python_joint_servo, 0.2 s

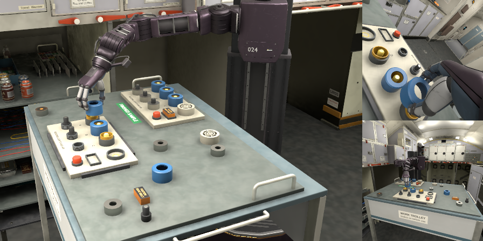R joints 72 74 -69 76 61 -61 40, 533 -523 904, 3 0 -100, 83 -56 3, 47, tips 13 8 105, 20 68 105, 5 68 105, -9 36 47, -18 35 43. Torso joints 586. Base. Camera 1794 -53 1438, -90 -13 -41, -15 99 0
arm.servo_j([1.253, 1.291, -1.198, 1.322, 1.066, -1.062, 0.706])
arm.gripper.move(0.047)
arm.move_thumb(0.013, 0.008, 0.105)
arm.move_index(0.020, 0.068, 0.105)
arm.move_middle(0.005, 0.068, 0.105)
arm.move_ring(-0.009, 0.036, 0.047)
arm.move_little(-0.018, 0.035, 0.043)
torso.move(0.586)
base.move(0.000, 0.000, 0.000)

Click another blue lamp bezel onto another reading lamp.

arm.servo_j([1.208, 1.361, -1.200, 1.357, 1.101, -1.014, 0.692])
arm.gripper.move(0.033)
arm.move_thumb(0.014, 0.027, 0.103)
arm.move_index(0.019, 0.056, 0.104)
arm.move_middle(0.005, 0.060, 0.103)
arm.move_little(-0.018, 0.035, 0.042)
